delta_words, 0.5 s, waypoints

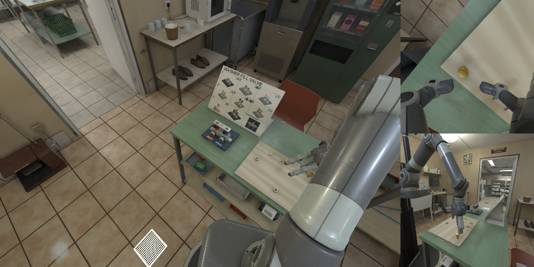R 562 797 409, -1 100 0, -100 -1 -2, 47, tips 0 -36 158, 30 125 157, 0 33 160, -30 125 157. Base. Camera 877, 0 78 63, 100 0 0

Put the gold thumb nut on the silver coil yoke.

R right 8 down 25 near 5 cw 1 tipright 1 open 1t500500500i500500500m500500501r500501500 B500500500
